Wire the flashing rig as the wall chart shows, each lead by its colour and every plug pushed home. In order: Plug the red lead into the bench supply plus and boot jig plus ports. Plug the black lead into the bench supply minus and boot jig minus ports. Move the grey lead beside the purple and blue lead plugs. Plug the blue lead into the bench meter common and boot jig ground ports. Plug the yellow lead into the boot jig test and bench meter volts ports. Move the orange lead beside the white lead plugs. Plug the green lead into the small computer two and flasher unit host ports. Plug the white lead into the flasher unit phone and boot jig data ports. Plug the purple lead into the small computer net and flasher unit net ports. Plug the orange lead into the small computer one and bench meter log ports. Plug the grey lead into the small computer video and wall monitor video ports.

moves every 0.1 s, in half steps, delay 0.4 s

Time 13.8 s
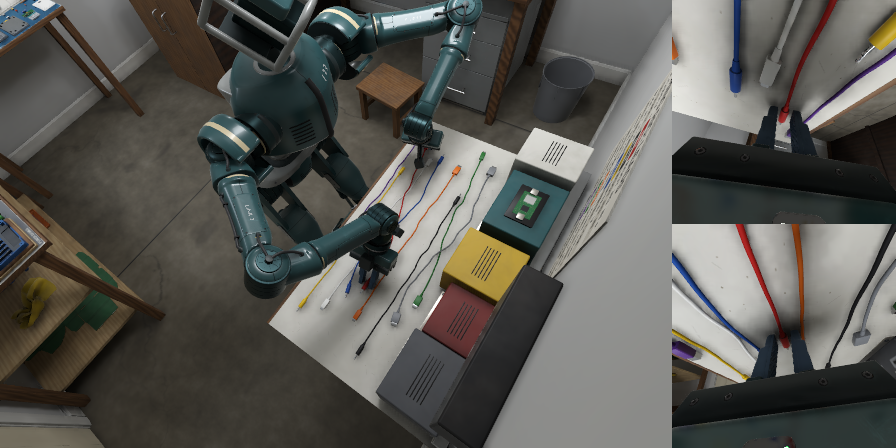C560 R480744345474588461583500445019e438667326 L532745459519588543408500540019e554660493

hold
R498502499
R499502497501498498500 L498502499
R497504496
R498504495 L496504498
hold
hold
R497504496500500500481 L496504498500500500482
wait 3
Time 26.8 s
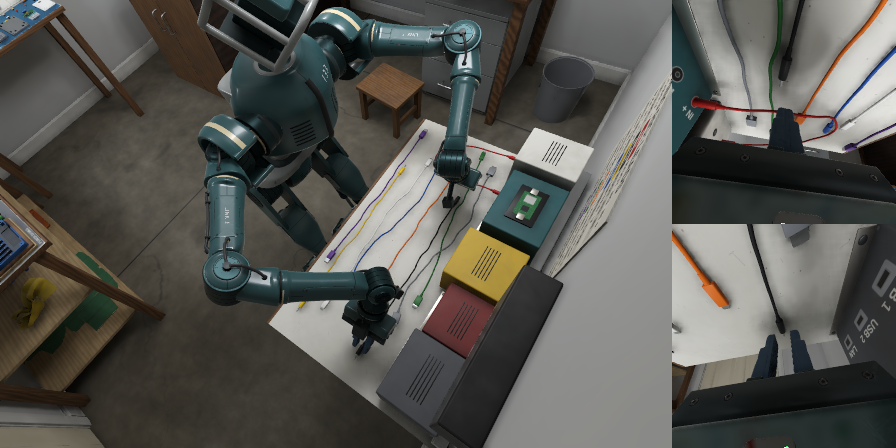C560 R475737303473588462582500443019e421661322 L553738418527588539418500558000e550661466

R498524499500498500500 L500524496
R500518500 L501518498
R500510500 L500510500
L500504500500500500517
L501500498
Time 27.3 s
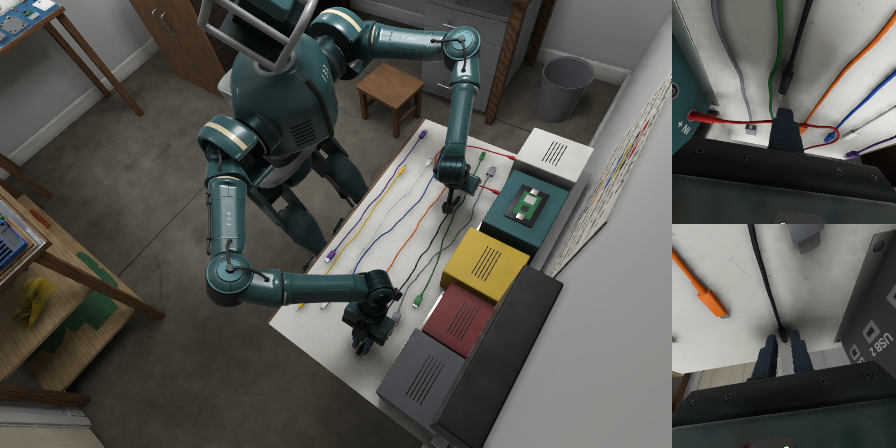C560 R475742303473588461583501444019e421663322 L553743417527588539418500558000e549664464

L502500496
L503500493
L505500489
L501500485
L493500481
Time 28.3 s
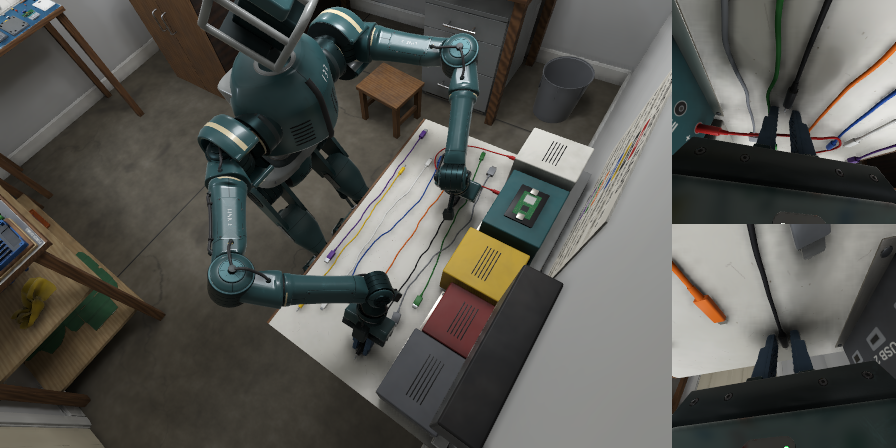C560 R475744303474588461583500444019e421664322 L553745413527588539419500558017e548666460

L491502487
L495502493
hold
hold
R500502500500500500481 L498502499499500502483
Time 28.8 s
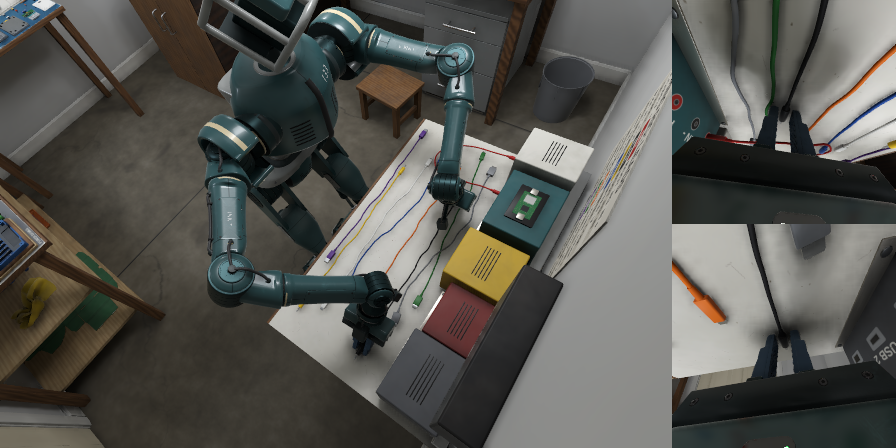C560 R475744303474588461583500444019e421664322 L549745407527588539418500558017e545667454

hold
hold
hold
hold
hold
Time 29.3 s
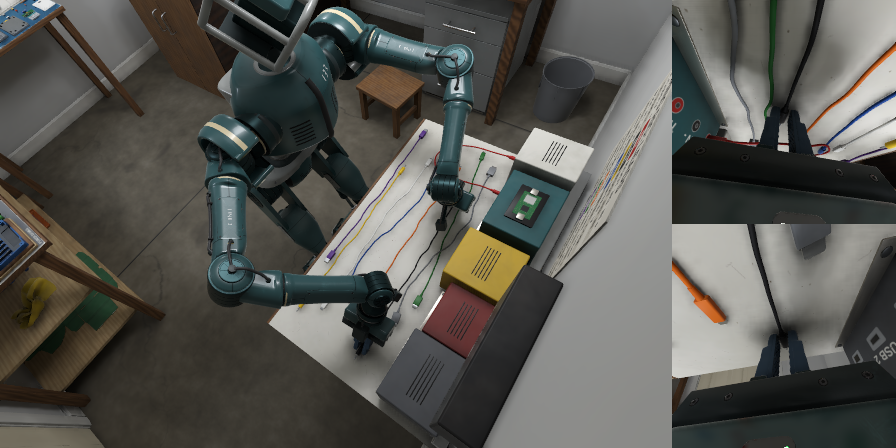C560 R475744303474588461583500444011e421664322 L548745406527588539419500558010e545667453

R500494500 L501492498
R501482503e496484500 L501480498500502500500
R509460509499496497500 L502460501498506499500
R519444520499492497500 L505444504499508497500
R531434537499486497500 L511432510497516496500
R542430551497478496500 L515428514497522496500
R549426559497474496500 L518426518497526496500
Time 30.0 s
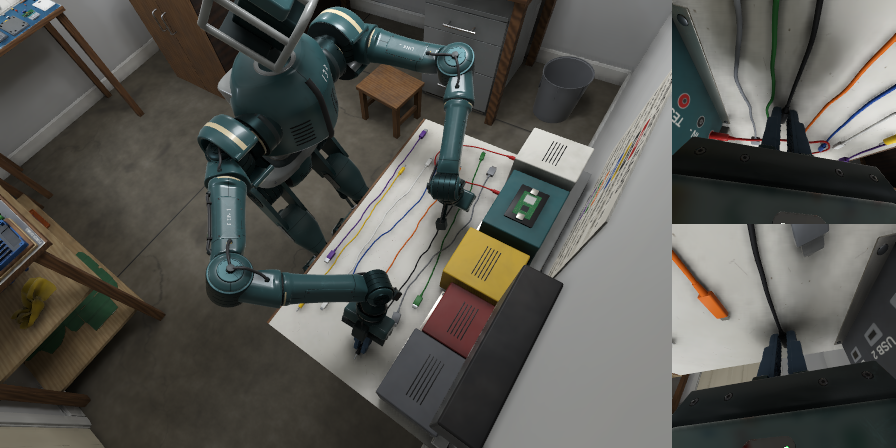C560 R475741303474588461583500445010e421663322 L548742406527588538419500559010e545666453

R553428561497472496500 L520426519495528496500
R554432562498472495500 L522428519495530496500
R555436565498472495500 L519432520495530496500
R558442568499470493500e536464517 L519440520495530496500
R561452572499468493500 L524452520495532496500
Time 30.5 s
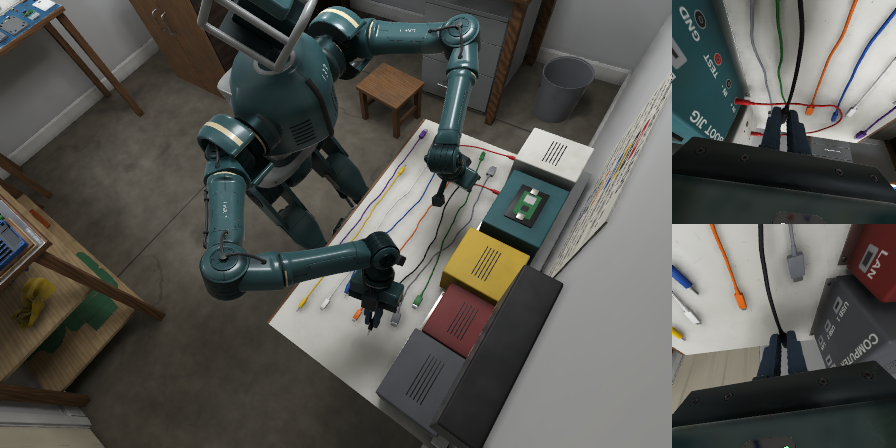C560 R485723315485588456592496461010e423655322 L552724409536588530431504573010e548654461

R564470575499466493500 L525470521495534496500
R566486579501466494500 L525484521495534497500e506488565
R568496580502464492500 L526494524493536497500
R570498581500464491500 L525498526493536497500
R569500582502464492500 L526500524492536498500
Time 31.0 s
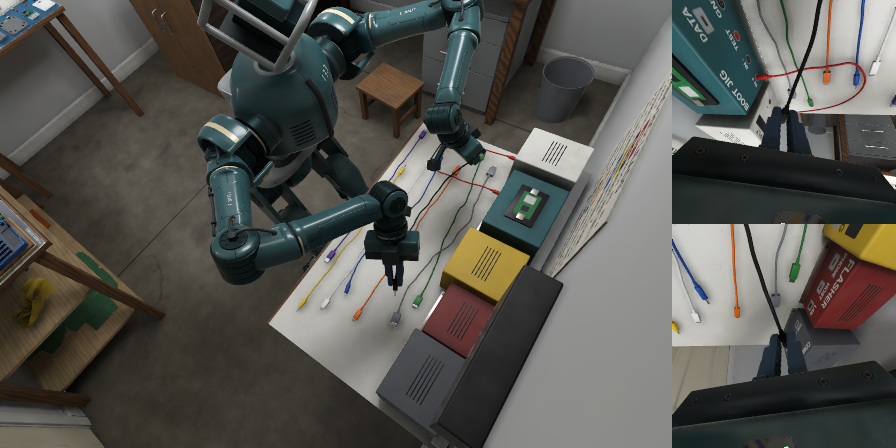C560 R501708334503588452599490488010e432647326 L557708414546588513456510589010e550645477

R569502582502464492500 L527500522492538498500
R570502581502464492500 L526502524492538498500
R569506582503464493500 L524506523494536499500
R567516581504464491500 L524516523494536499500
R566526579504464491500e546516533 L524524523493536501500
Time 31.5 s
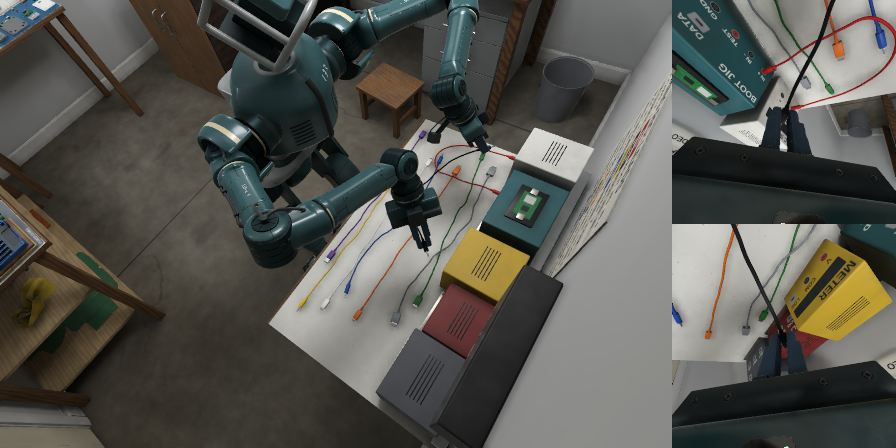C560 R519707355524587458596483521010e446646333 L564707421548587491488517598010e551645496

R567532577503464493500 L524530523493536501500
R567534577505464494500 L525532521493536501500
R565534576505466494500 L526530519494536504500
R564530571505466494500 L526528519494534504500
R556528554504468495500 L526524515495532502500
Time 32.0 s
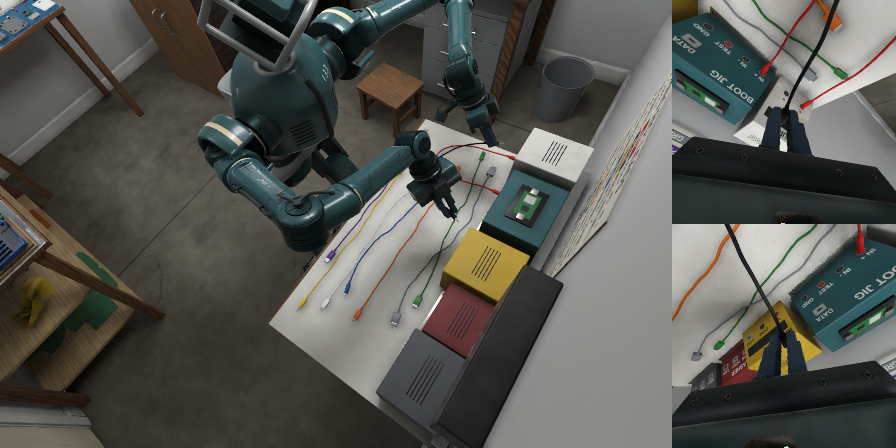C560 R538711377542586471583476550010e460649342 L571711427541586470522523595010e549652516

R544526533504472495500 L522524504497528501500e496506509
R528520511502480496500 L517518497498520499500e501500498
R514514498501488498500 L512512494498512499500
R506508496 L505506498500506500500
hold
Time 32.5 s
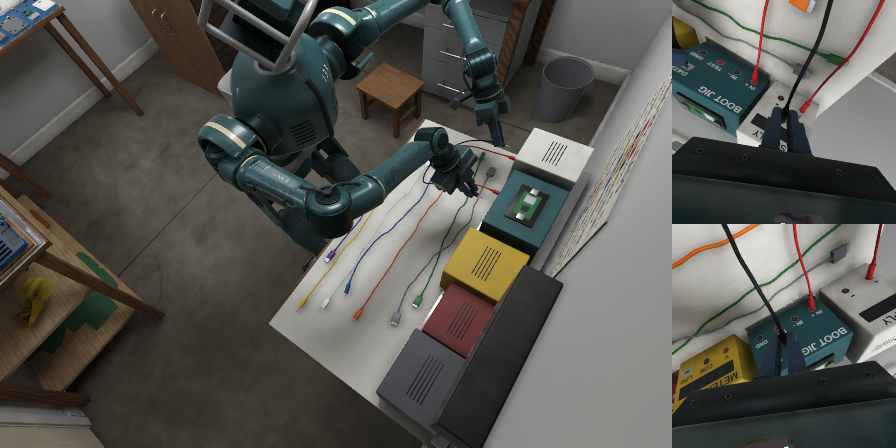C560 R554719395552585489563471572010e471657351 L577719432527584454549529582010e544659528

hold
L498500499
R500500500 L499502497
R504510502 L498512495
R508524506 L495526491
R512542512 L492542485
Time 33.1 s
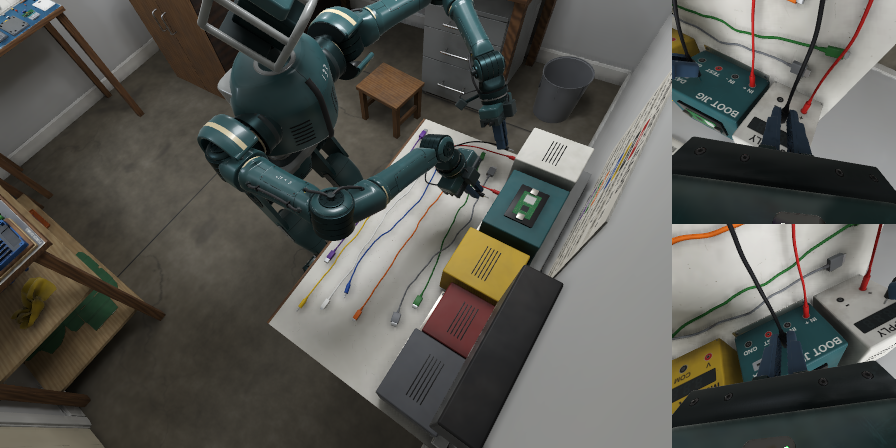C560 R557722395553584494557470576010e471660352 L579721431523584451555529578010e545659528

R515552516 L490550480
R516550512 L493550479
R516542508 L496544480
R517526502 L502528486
R516514494 L509514486
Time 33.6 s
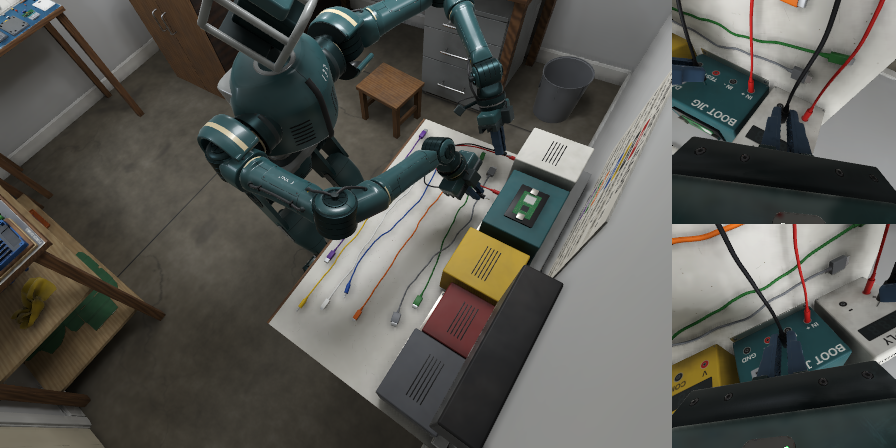C560 R559727396553584494557470576010e473663354 L578726429523584452556529578010e546660525

R513504491 L512504490
R511502492 L512500490
R510500494 L511500492
R510498494 L507500495
hold
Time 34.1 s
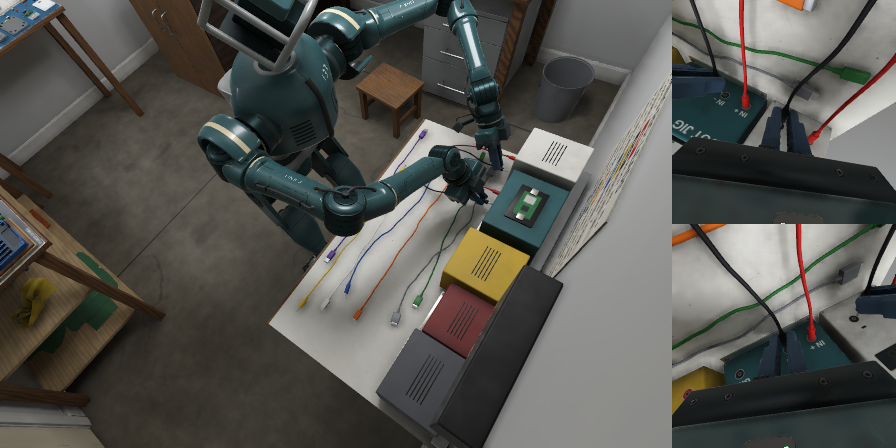C560 R563736398553584494557470576010e476669358 L578736424523584452556529578010e549663519

hold
hold
R507498495 L507498495
R512498490 L511498492
R517498488 L514498489
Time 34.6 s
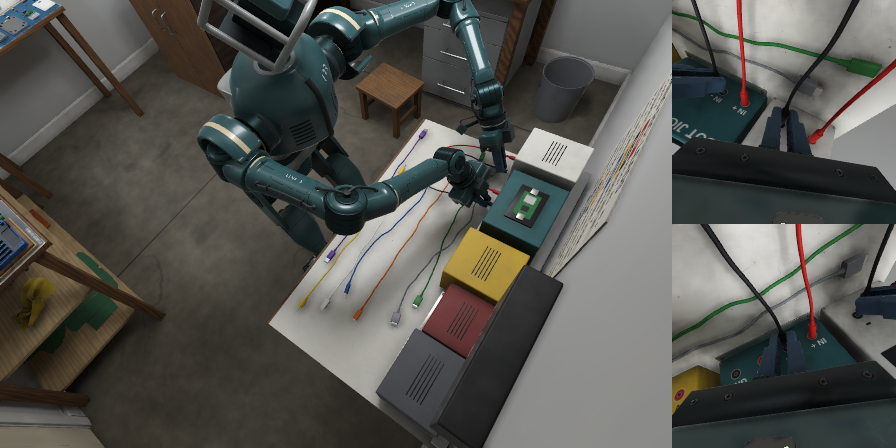C560 R565737396553585494557470576010e476670359 L580736423523585452555529578010e550663517

R518498486 L515498487
R518498486 L515498487
R517498488 L514500489
R508498493 L507500495
R504498495 L501500498e499494502
R501498498 L497500501
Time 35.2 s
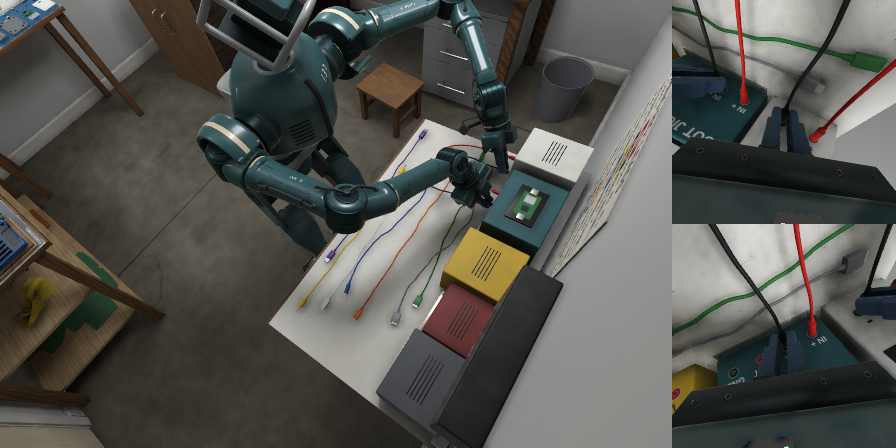C560 R566737396552585494557470576010e477670360 L582736422523585452555529578010e550663516

R497498501 L495498502
L495498502
hold
hold
L499498502500500500500
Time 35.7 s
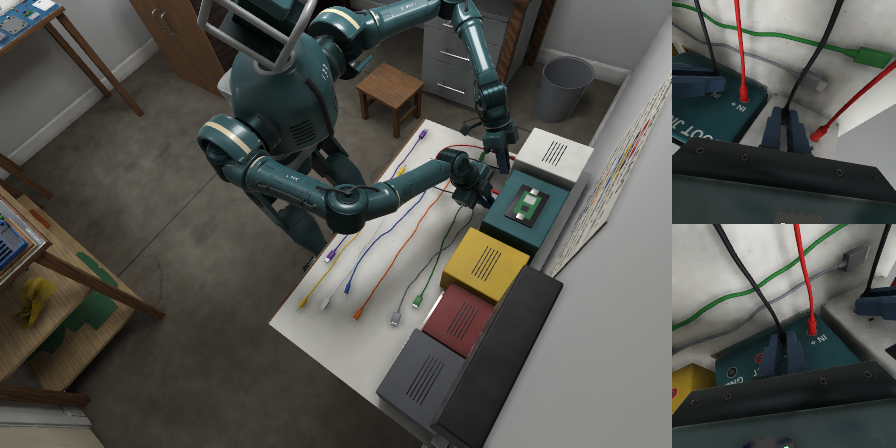C560 R567737395553585494557470576010e477670360 L582736422523584452556529578010e550662515

hold
hold
L497498501
L500498500
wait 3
R497498501500500500514 L500500500500500500515
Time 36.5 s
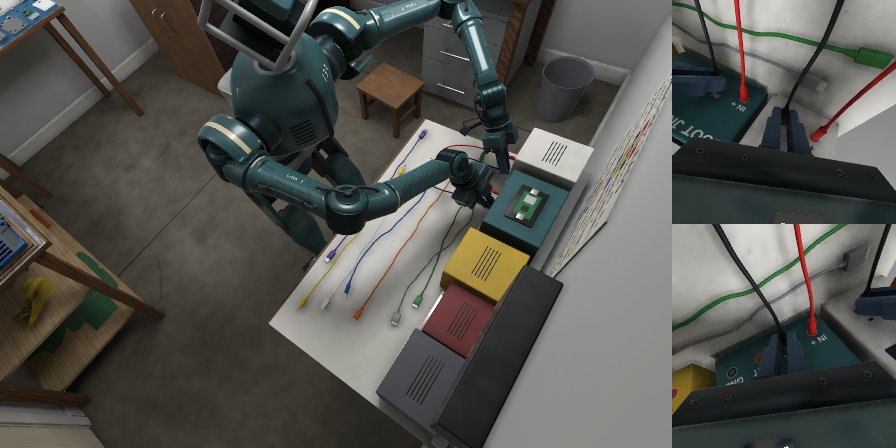C560 R567737395553584494557470576010e477670360 L582736422524584452555529578010e550662516

R497498501500500500509 L500500500500500500509
hold
R498498499
R498498499 L499498502
R496490500 L495490506
R492480498 L493480510
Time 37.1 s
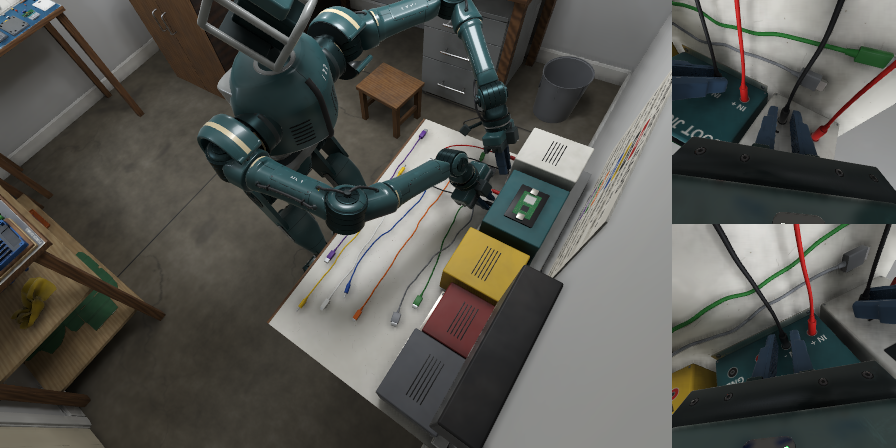C560 R567737395553584494557469576019e477670360 L582736422524584452556529578019e550662515

R480462495500502500500 L492462516500498500500
R468448489499506502500 L490448520502494501500
R457442475496512503500 L486444515503484499500
R450448460496518505500 L484450506504476497500
R447458445496524505500 L485458495506468496500
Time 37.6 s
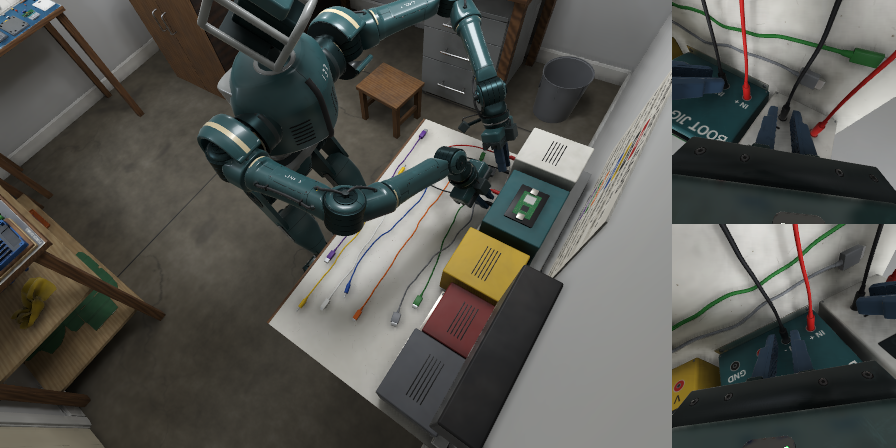C560 R565733395553584494557470576019e476668358 L581733423524584452555529578019e550662517

R446466441496528505509 L484468488505464498510
R446476436495530506500 L483476485505462498500
R446484436496530509500 L483486485507462499500e514474444
R446492436497530507500 L482494482507462499500
R446498436495530506500 L481498484507462499500
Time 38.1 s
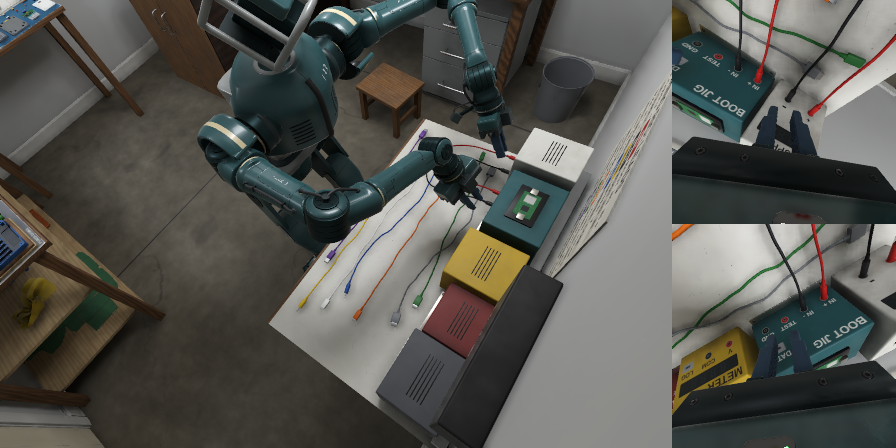C560 R553720385550585483569473567019e469658350 L578720425534585461539525589019e548657520

R446502438495530506500 L483502485509462500500
R447502439497530507500 L483502485508462502500
R446500436498530508500 L483502485508462502500
R446500436497530510500 L483500485508462502500
R447502439496528509500 L483500485506462501500
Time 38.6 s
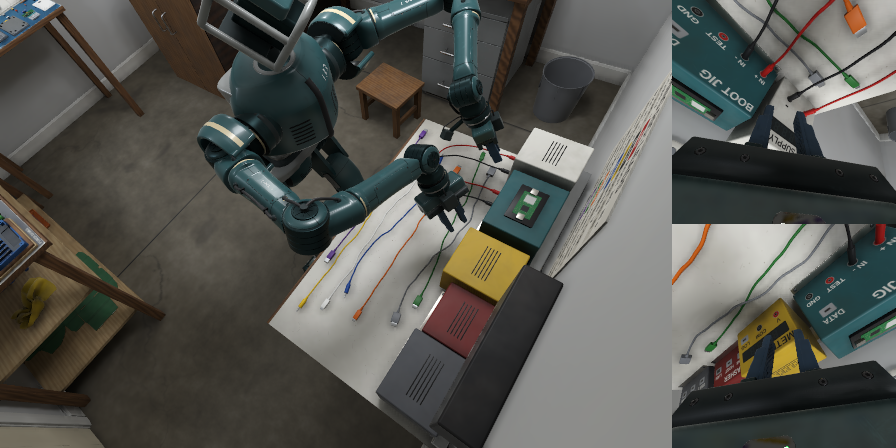C560 R538717368538586467586480547028e461653342 L573717420546586480506519598029e552652506

R446506438498528508500 L481500484505462503500
R446510436498530508500 L481502484507462503500
R446514436498530508500 L481502484507462503500
R447518439498530508500 L483502485506464505500
R447520439501530507500 L483500485506464505500
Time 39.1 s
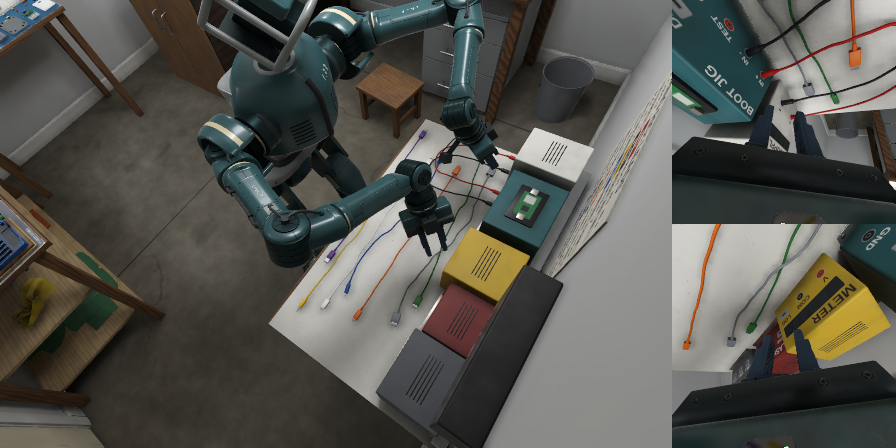C560 R524717352521588457597487522028e453651335 L568717416548587504470513595029e553650488

R447524439501530507500e469504485 L483500485506462505500
R446530436500528509500 L483500485506462505500
R451532441501528507500 L485500486505466504500
R456538450501528507500 L486500487505470504500
R467546462500528504500 L489500490503478504500
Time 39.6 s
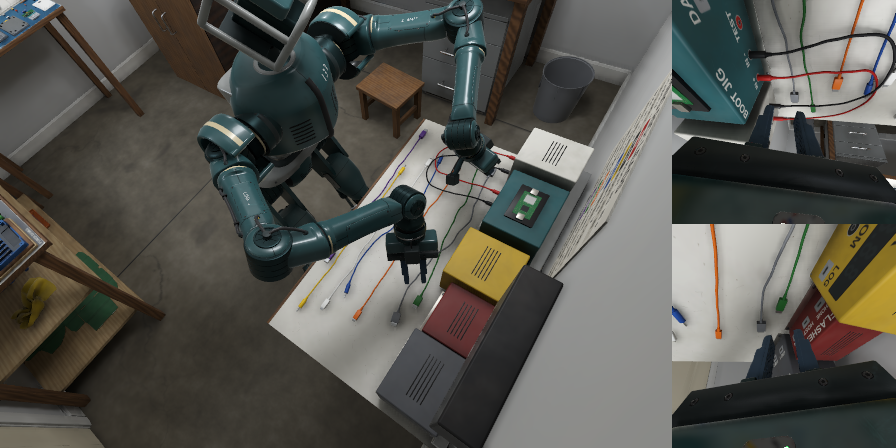C560 R509721335503588453600494494028e444653330 L564717412540588525439505579029e551651472

R480550477499526502500 L494500495501486503500
R492542489499520502500
R498528499500512500500
R500514500
R500504500500500500500 L500500500
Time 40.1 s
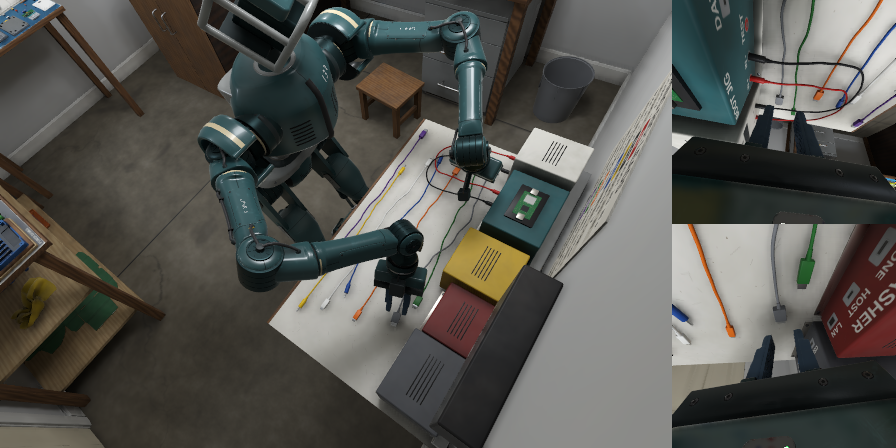C560 R498732322486588456595500469028e438657327 L560717409528588537420500560029e548653462

hold
hold
R503508504
R505516507
R504524506
R503528504
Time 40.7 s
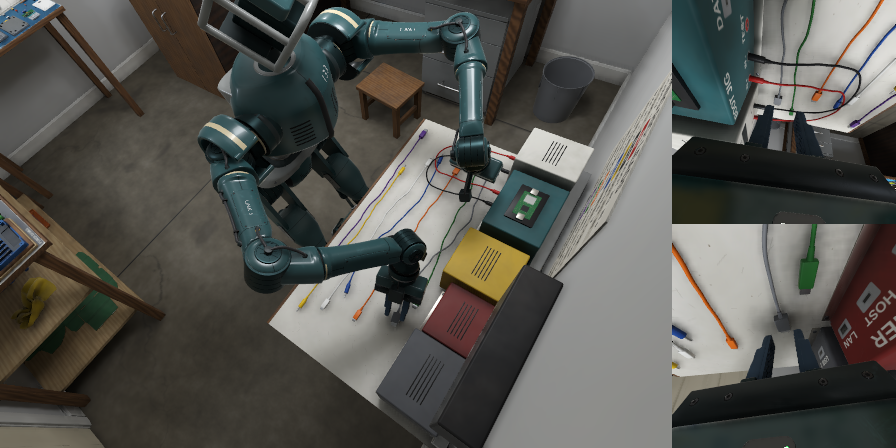C560 R497737321482588457592500462028e440661327 L560717409527588538419500559029e548653461

R502524501
R500518500
R500508500
hold
R500502500500498500472
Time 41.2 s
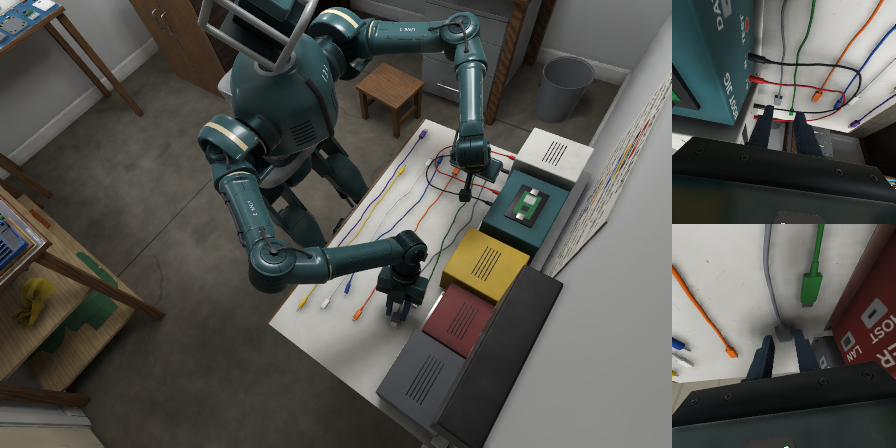C560 R498742322482588457592500462028e442664328 L560717409527588538419500559029e548653461

hold
hold
hold
hold
hold
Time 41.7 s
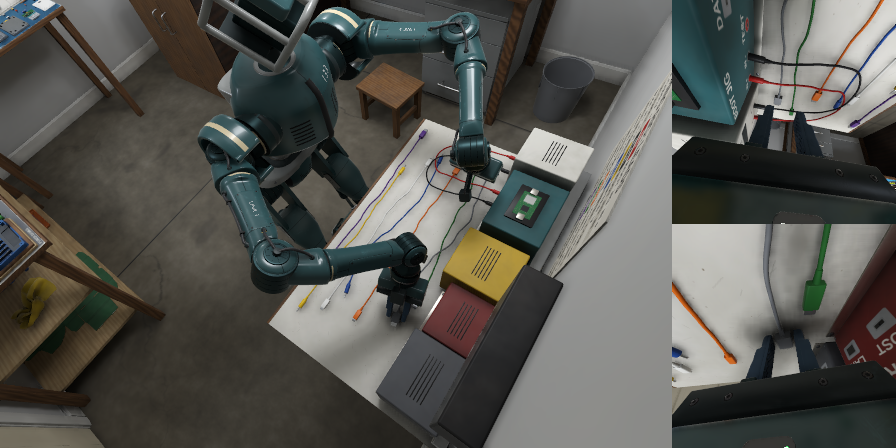C560 R498744322482588456593500462026e442665328 L560717409527588538419500559029e548653461

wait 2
R501494498
R499486497 L501502498
R491478487 L496506494499500497500
R480476473 L494512486496500494500
R465484452 L489520477495500493500
R455492436 L487526472494500490500e491504478
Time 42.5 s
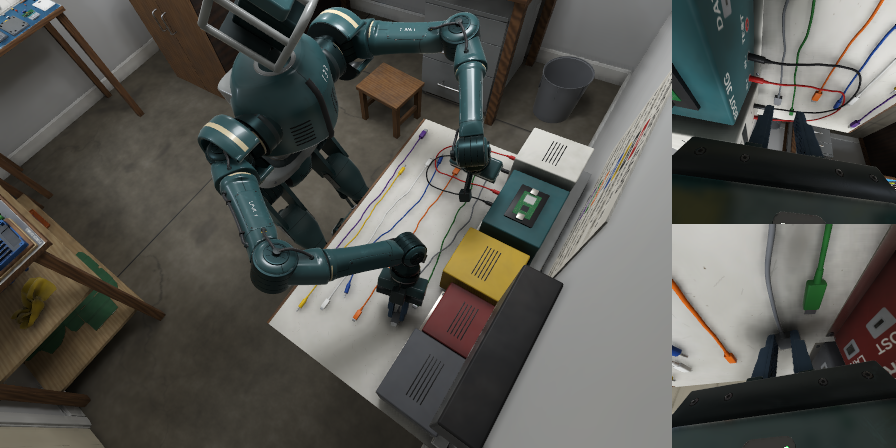C560 R498743322482588456593500462019e442665328 L560717409527588538419500559029e548653462

R450498429 L487524472494500490500
R448500428 L488520474493502492500
R447500426 L491520478493502492500
R449500426 L489520477493500492500
R451500432 L490526475494500490500
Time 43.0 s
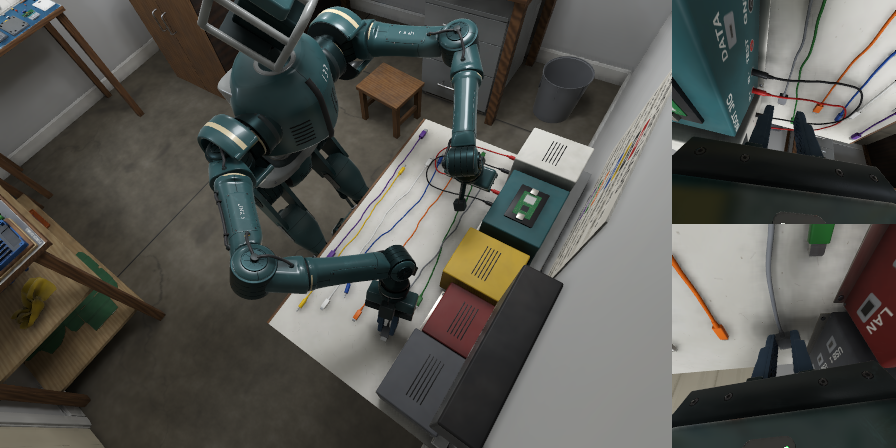C560 R490739311482588457593500462019e433662324 L558722403533588534419508558029e546655458

R456498439 L490532475495500493500
R470498457 L492542480496502494500
R483500476 L494548488495502496500
L498542495
L499528497
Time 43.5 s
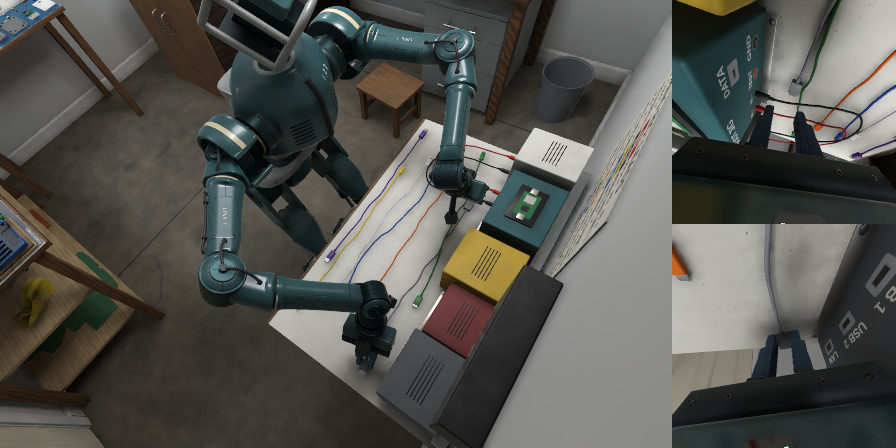C560 R476739292482588457593500462019e418662321 L555728397541587529421518559029e544657453

L500514500500500500500
L500504500
hold
hold
L505502509503500504471
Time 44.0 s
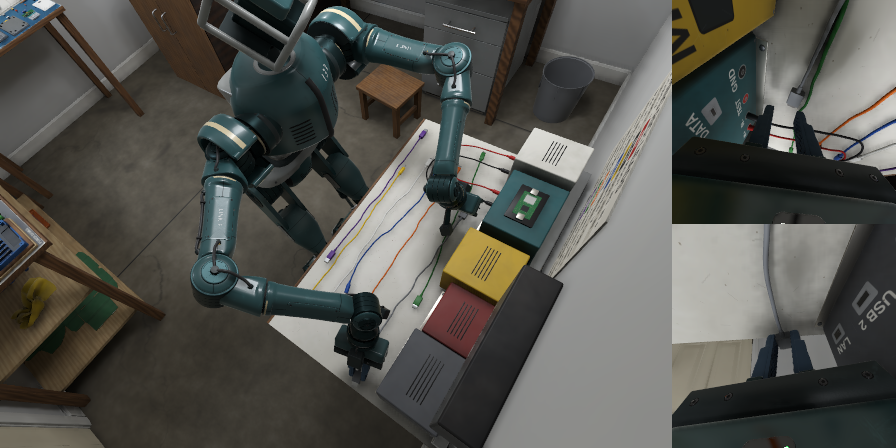C560 R473739287482588457593500462019e414662321 L554738395543586527422521559029e542663449

L509502518505502507500
L516506526508502511500
L518510527508504511500
L513518520507502508500
L506524510
L504524506
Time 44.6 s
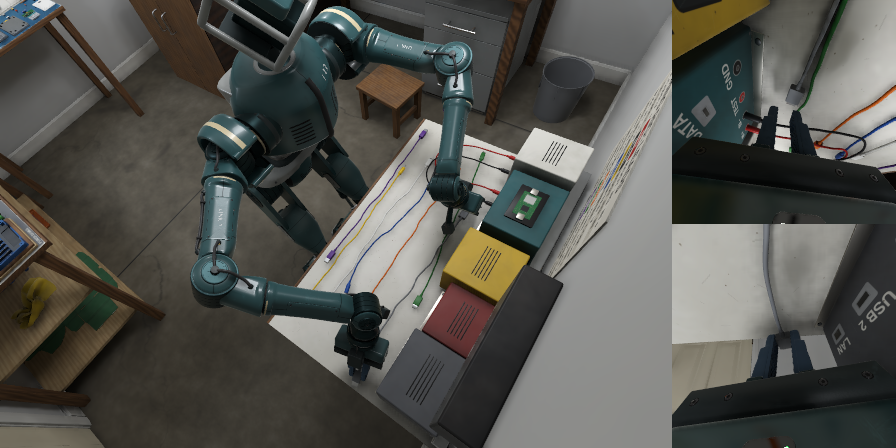C560 R473739287482588457593500462019e414662321 L555738397540587529422516560013e543663450

L505522507
L506514505
L503506504500500500527
L500502500
hold
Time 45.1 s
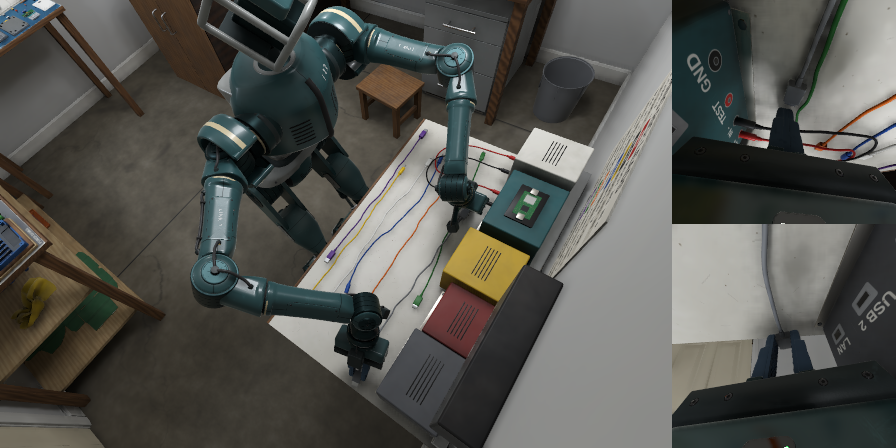C560 R473739287482588457593500462019e414662321 L558743401536588532422510561000e544666453

L498500499
hold
hold
hold
L497502501
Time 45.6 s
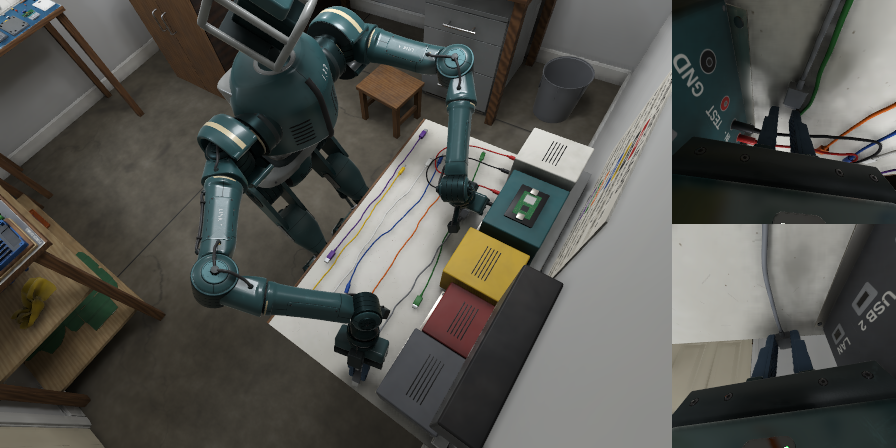C560 R473739287482588457593500462019e414662321 L559745402536588532422510561021e545667453

L494502499
L488502492
L482502482
L478502476
L476502471499500502500
L475504474500500504500
L472504480503500508500
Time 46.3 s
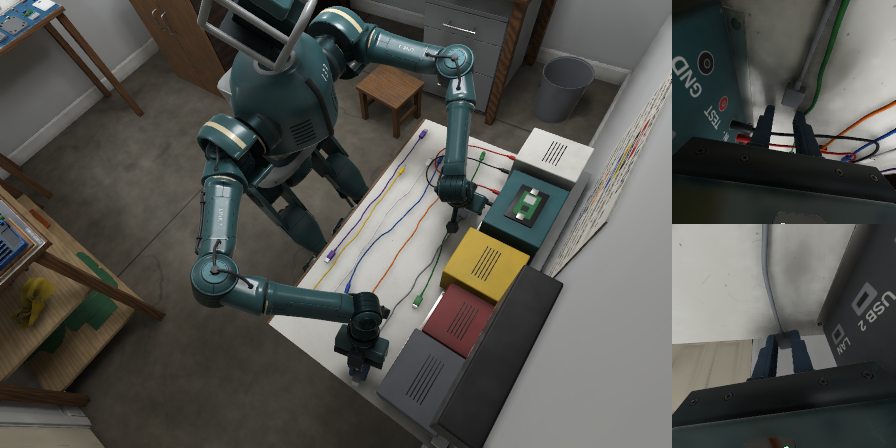C560 R473739287482588457593500462019e414662321 L557745401537587532422510561027e544667452

L477506489507500512500
L483506498509500513473
L490504502505500509500
L496504500
hold
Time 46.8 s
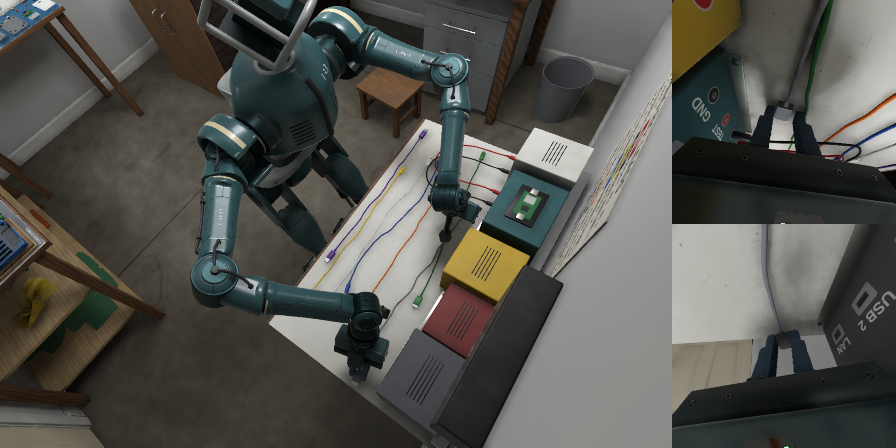C560 R473739287482588457593500462019e414662321 L552745396534588534421507561027e540669446

hold
hold
R500492500 L498496499
R501482503 L497486501
R496470513500502500500 L496470509
R487466527500504500500 L491460522
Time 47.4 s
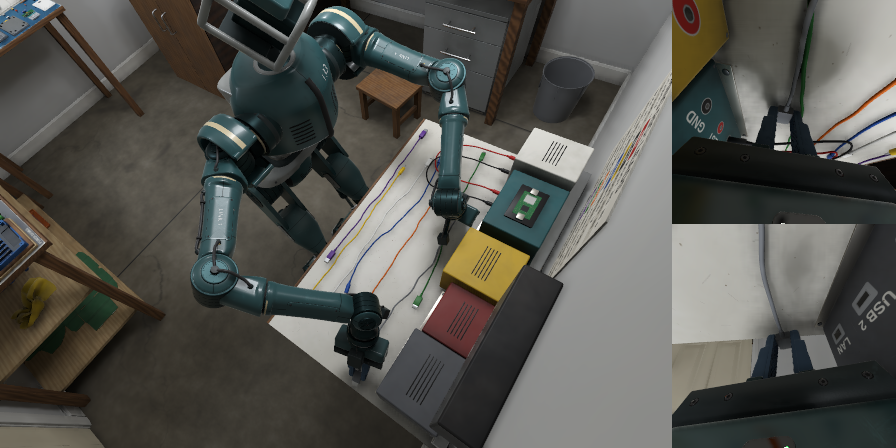C560 R473739287482588457593500462019e414662321 L550745395529588537421500562019e539670445

R477470547500506500500e475478501 L481460544
R466480566500508500500 L470466566
R459486580500508500500 L463470580503498499500
R456490586502510501500 L462472588503496499500
R459492589502510501500 L463478591
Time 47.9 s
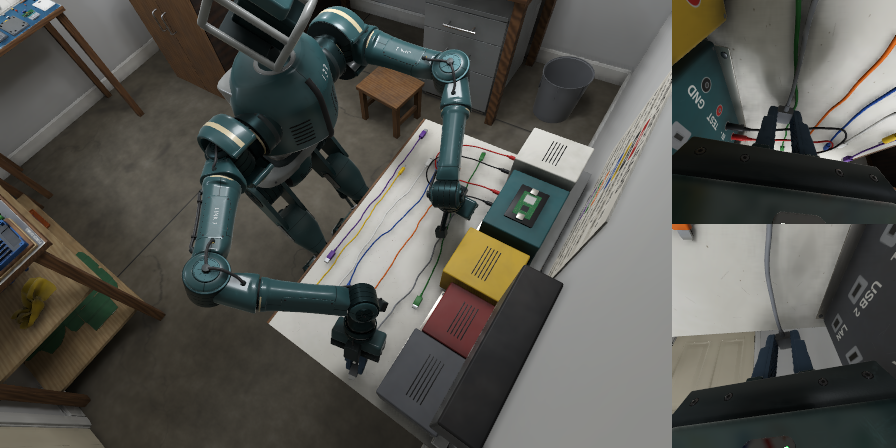C560 R471733291482588457592500461019e412660321 L548739399529588537421500562019e541666448

R465496592499510502500 L469484592
R474502594499512502500 L481494595500498500500
R487510596502512501500 L491504596500496500500e520490578
R497516598502510501500 L500512600e515494583
R499518599502510501500 L505516600e510500585
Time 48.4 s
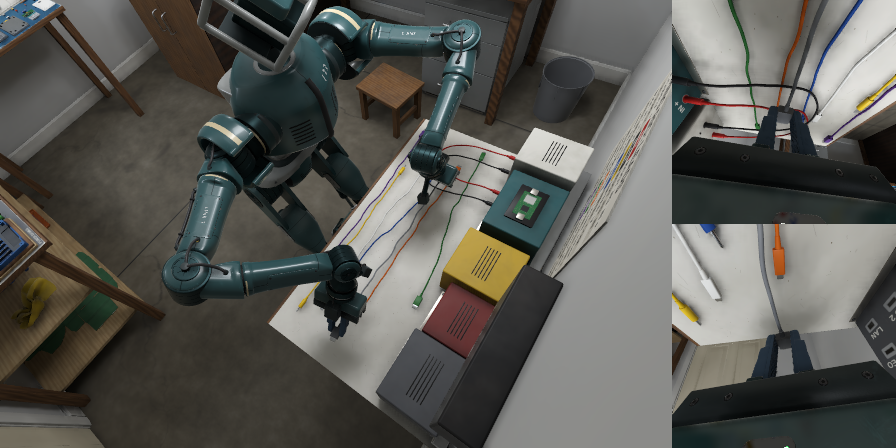C560 R461730314479588458589499454019e403658321 L538732420529588537420500561019e549660464

R500520596502510501500 L507520597502498501500
R501522589502508501500e571508505 L506522589
R502530570500506500500 L504530569501498498500
R502538547500504500500 L503536548
R499540524 L502538523
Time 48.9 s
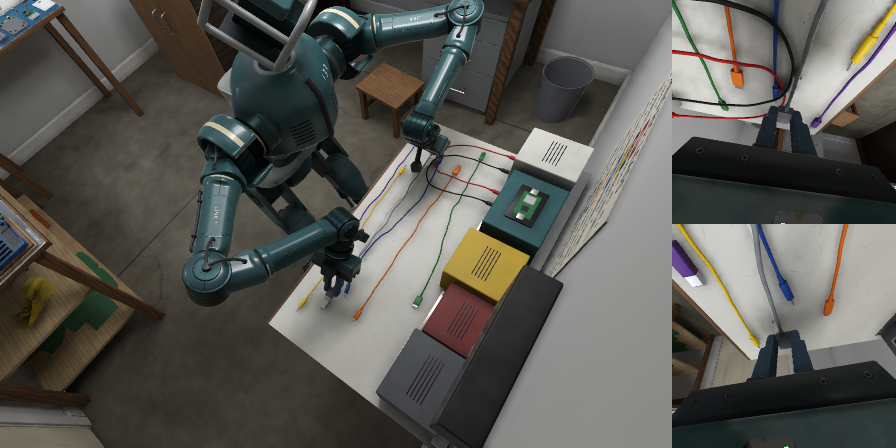C560 R459733339474588461584500445019e412659321 L536734447528588538419500559019e554658485

R500534509 L501534507
R500524500 L500524500
R500514500 L498512499
L498504499
hold
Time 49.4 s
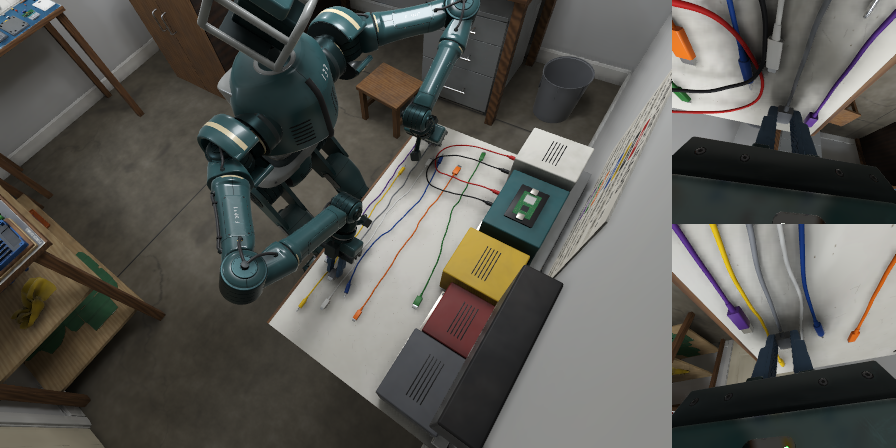C560 R459741353473588461581500442019e427664323 L537742460528588538419500558019e554662500

hold
R500500500500502500515 L500500500500500500515
R501500498500502500508 L500500500500500500508
hold
R500500500
R499498502
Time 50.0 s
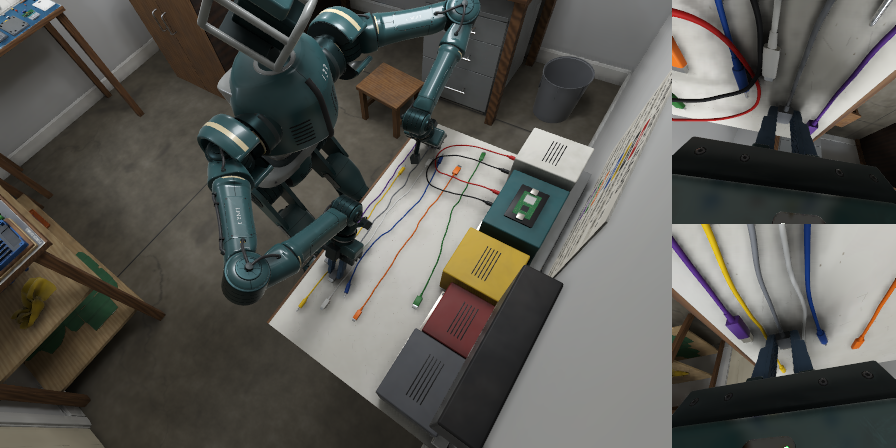C560 R459744353473588462581500442019e428666323 L537745460528588538419500558019e554664499

R501492503 L501492498
R503482504 L497480496
R507462508 L492460489
R513444511500498500500 L489440481
R513436506500496500500 L486420473
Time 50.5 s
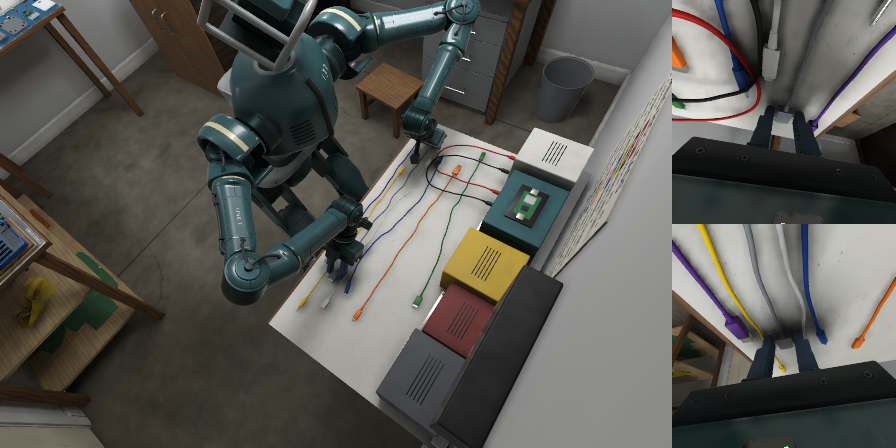C560 R459744353472588462581500441027e428666323 L537745460528588538419500558027e554664499

R512438499500494500500 L487410467500498500500e494450475
R511450487500492500500 L484416455502496501500e492436456
R511466477500488500492 L484432441502494501492e489438439
R514488467500484500500 L482458422500492500500e486458418
R519506460500480500500 L477480409500490500500
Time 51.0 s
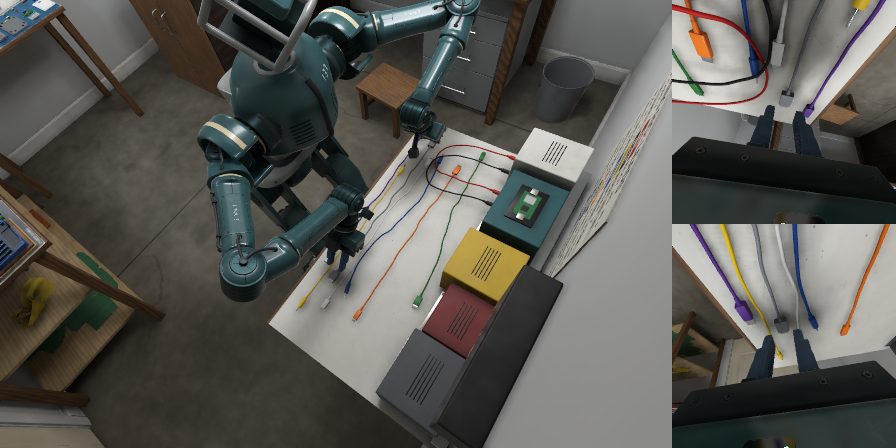C560 R461733355473588461582500443027e428660323 L535732456528588538419500558027e554658497

R520520459499478502500 L476494406501490503500
R516528461500480500500 L477500414499490502500e477494414
R513538473500484500500 L484502437500494500500e476480435
R506544483498488499500 L490500462500496500500e482484460
R503538493 L497500483
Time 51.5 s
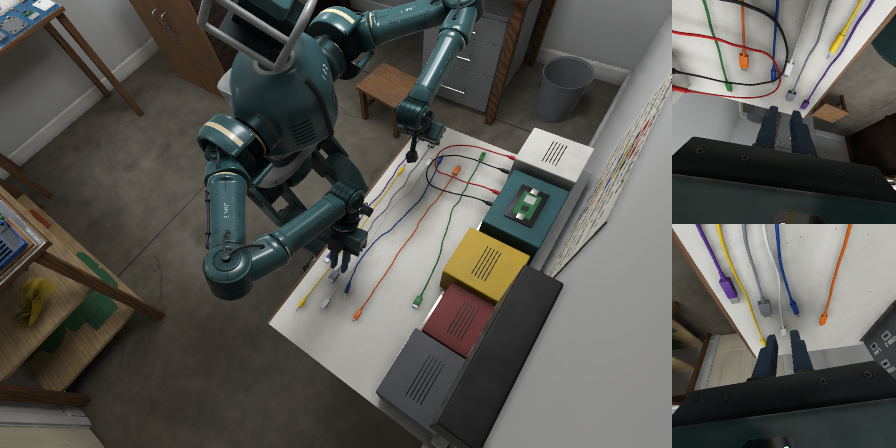C560 R465726348478588459588500453019e424656322 L530717438525588540415500553019e551646479

R503528499500496500500
R502514501
hold
hold
R498508504501498498500
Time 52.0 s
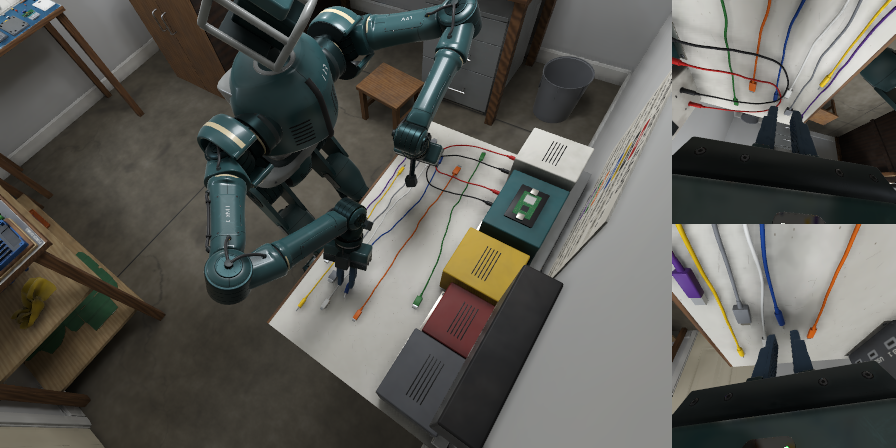C560 R468735342484588456594500465019e422660322 L527717424522588542412499548019e546643464

R498518508501496498500
R498526508500496500500
R499528506500496500500
R499524502e508504502
R500516500e504500500
